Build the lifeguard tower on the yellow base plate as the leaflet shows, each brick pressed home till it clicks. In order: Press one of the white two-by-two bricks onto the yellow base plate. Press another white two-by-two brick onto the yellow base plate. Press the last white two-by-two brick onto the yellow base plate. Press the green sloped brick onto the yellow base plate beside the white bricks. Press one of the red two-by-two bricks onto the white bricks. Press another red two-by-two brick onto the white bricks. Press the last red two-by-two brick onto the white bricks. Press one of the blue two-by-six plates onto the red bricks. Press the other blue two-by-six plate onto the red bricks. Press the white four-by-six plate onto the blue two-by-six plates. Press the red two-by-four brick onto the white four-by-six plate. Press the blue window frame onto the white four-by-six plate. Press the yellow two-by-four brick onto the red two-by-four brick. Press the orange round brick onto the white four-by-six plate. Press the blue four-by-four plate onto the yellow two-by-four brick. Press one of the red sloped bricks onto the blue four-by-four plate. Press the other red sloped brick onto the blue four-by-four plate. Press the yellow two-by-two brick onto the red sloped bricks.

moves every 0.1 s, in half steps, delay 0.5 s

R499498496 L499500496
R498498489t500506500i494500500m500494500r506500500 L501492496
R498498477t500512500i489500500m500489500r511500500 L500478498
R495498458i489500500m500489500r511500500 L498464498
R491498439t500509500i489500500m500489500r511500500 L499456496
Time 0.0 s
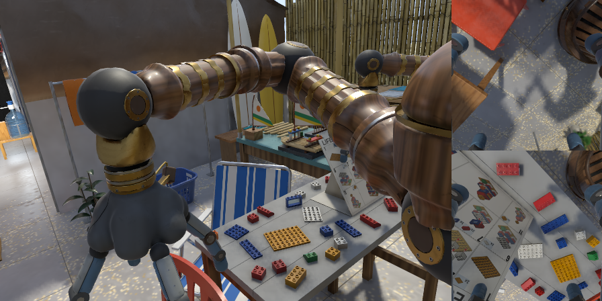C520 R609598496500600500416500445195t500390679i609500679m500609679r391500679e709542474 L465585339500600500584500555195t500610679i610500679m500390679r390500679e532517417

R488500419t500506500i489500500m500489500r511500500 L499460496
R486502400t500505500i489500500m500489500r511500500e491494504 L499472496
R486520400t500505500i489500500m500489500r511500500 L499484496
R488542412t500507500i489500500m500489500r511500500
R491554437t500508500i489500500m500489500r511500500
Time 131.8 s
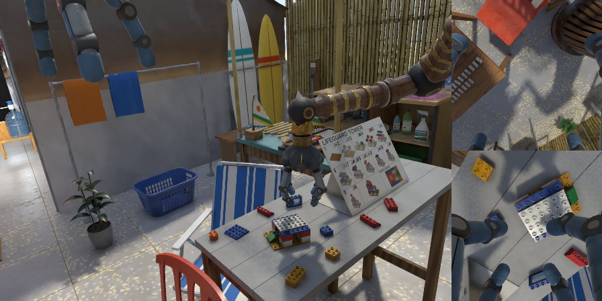C520 R556623476499600500440499580077t500452679i549500679m500549679r451500679e658539495 L448503349500600500578500562195t500610679i610500679m500390679r390500679e509440432

R612498533498456498500
R612498533498468500500
R612498533500484500500
R612500533e574442463
R610506532
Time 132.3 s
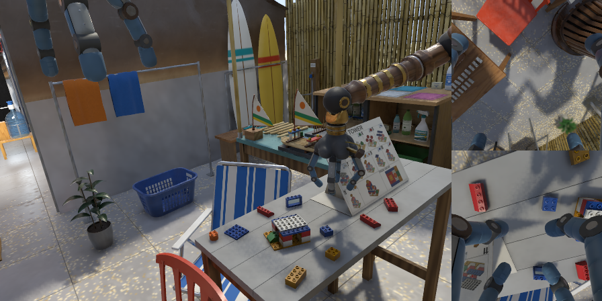C520 R586622486500600501406499535075t500453679i547500679m500547679r453500679e683515498 L448503350500600500578500562195t500610679i610500679m500390679r390500679e509441432

R608514534
R602532531
R593548527
R570558519
R543560510
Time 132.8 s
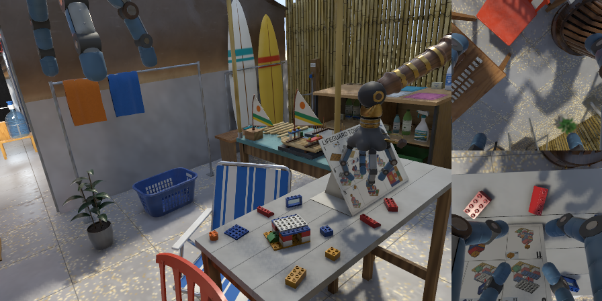C520 R617623496499600501402499520075t500453679i547500679m500547679r453500679e706498488 L448503349500600500578500562195t500610679i610500679m500390679r390500679e509441432

R522552504500500498500
R508538499
R500524500
R499514496
R501508496
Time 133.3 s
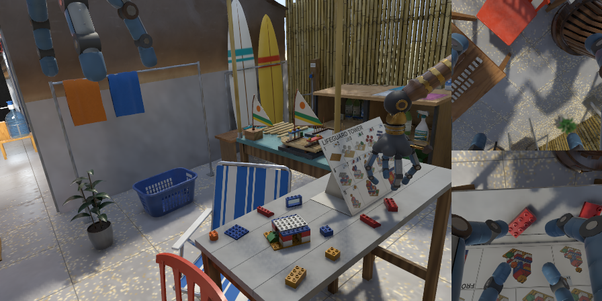C520 R638636503499600500402499521075t500453679i547500679m500547679r453500679e715499479 L448503349500600500578500562195t500610679i610500679m500390679r390500679e509441432

R501506496
hold
hold
hold
hold
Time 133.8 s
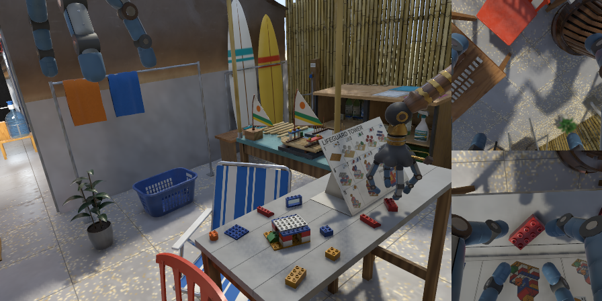C520 R639643504500600500402500521075t500453679i547500679m500547679r453500679e714504479 L448503349500600500578500562195t500610679i610500679m500390679r390500679e508441432

hold
R498498498
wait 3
R501520496
R501538496
R500538498
R500528500
R498522498
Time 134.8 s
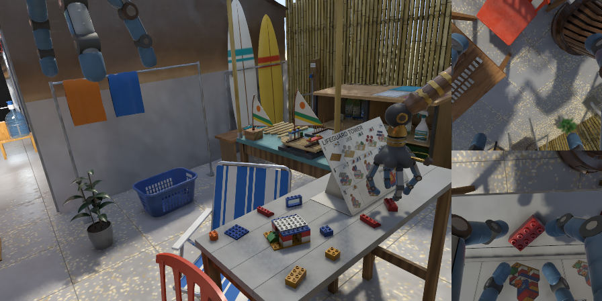C520 R639644504500600500402500521075t500453679i547500679m500547679r453500679e713504479 L448503349500600500578500562195t500610679i610500679m500390679r390500679e509441432

R499516496t500503500i497500500m500497500r503500500
R501510496t500509500i491500500m500491500r508500500
R500506498t500512500i488500500m500488500r512500500
Rt500512500i488500500m500487500r512500500
Rt500512500i487500500m500487500r512500500
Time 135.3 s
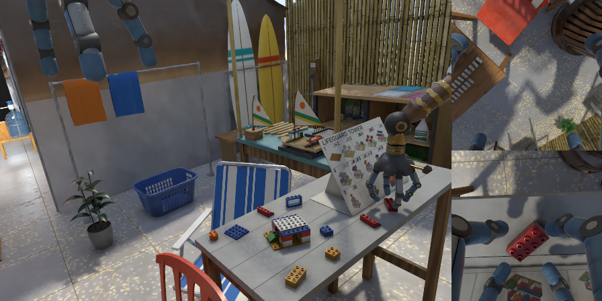C520 R639653504500600500402500521075t500453679i547500679m500547679r453500679e711511479 L448503350500600500578500562195t500610679i610500679m500390679r390500679e509441432

Rt500505500i500500499m500494500r499500499
Rt500506499m500494499
Rt500506500m500494500r499500498
Rt500505500m500494500
Rt500504500m500495500
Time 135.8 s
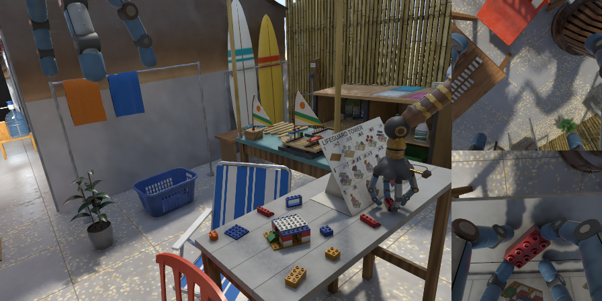C520 R639655504500600500402500521050t500466679i540500680m500535679r460500680e711512478 L448503349500600500578500562195t500610679i610500679m500390679r390500679e509441432

Rt500505500m500494500
Rt500501500m500494500
Rt500505497i492500497m500492496r508500497
Rt500513492i478500491m500479487r522500491
Rt500522486i467500484m500469478r533500484
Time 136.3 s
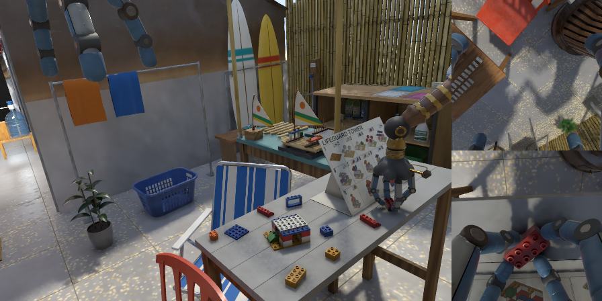C520 R639655504500600500402500521031t500475679i540500679m500526679r459500679e710513478 L448503350500600500578500562195t500610679i610500679m500390679r390500679e509441432

Rt500523486i466500483m500467478r534500483
hold
hold
R499484496e499486508
R499468496
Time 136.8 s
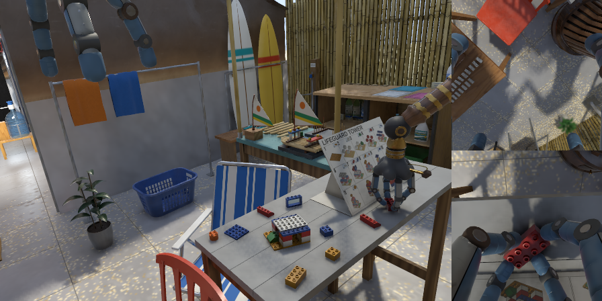C520 R639655504500600500402500521026t500477678i538500678m500522679r461500678e711512478 L448503349500600500578500562195t500610679i610500679m500390679r390500679e509441432

R495450495500496500500
R486434489500494500500
R460428474500492500500
R437434458500490500500
R416456446500488500500
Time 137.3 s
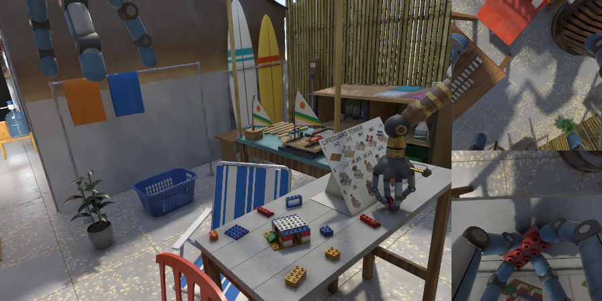C520 R639652504500600500402500521025t500478678i538500678m500522678r461500678e711510479 L448503350500600500578500562195t500610679i610500679m500390679r390500679e508441432

R405480442500486500500
R400494437498484500500e435540545
R400498435498484500500
R399498441500486500500
R398496447500486500500
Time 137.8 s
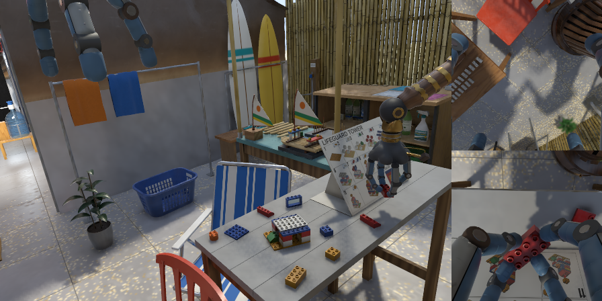C520 R627636496500600501401500512025t500478678i538500678m500522678r461500678e710503483 L448503349500600500578500562195t500610679i610500679m500390679r390500679e508441432

R393496462500484500500
R389498474500484500500
R386500481500484502500
R385500485500486502500
R386500487502486500500e385526526
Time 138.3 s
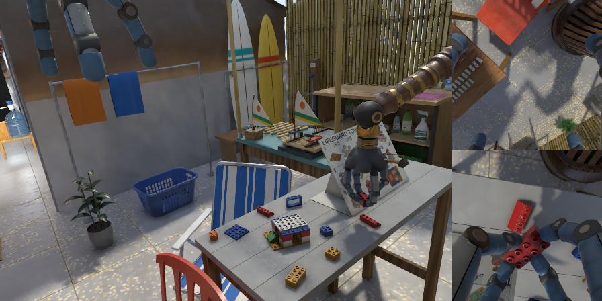C520 R599635480500600500400500498025t500478678i538500678m500522678r461500678e690516494 L448503350500600500578500562195t500610679i610500679m500390679r390500679e509441432

R390500488502488500500e384520522
R404500489500490502500
R423500490500492502500
R445502492
R465504494502498502500
